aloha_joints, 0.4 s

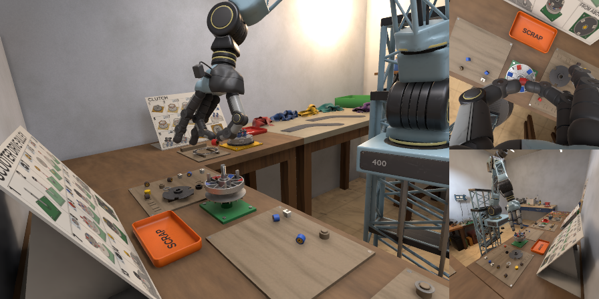R joints 2 12 -41 119 33 45 14, 552 -299 181, 33 7 -94, 21 -98 0, 5, tips 0 -18 158, 30 95 177, 0 11 160, -30 95 176. Torso joints 389. Base. Camera 950 187 321, -64 -73 -26, -73 67 -9
[0.028, 0.202, -0.715, 2.069, 0.584, 0.793, 0.246, 0.03, 0.000, -0.018, 0.158, 0.030, 0.095, 0.177, 0.000, 0.011, 0.160, -0.030, 0.095, 0.176, 0.389, 0.000, 0.000, 0.000]

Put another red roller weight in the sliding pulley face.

[0.135, 0.336, -0.620, 2.123, 0.837, 0.750, -0.162, 0.00, 0.000, -0.012, 0.155, 0.030, 0.094, 0.177, 0.000, 0.003, 0.155, -0.030, 0.095, 0.176, 0.389, 0.000, 0.000, 0.000]
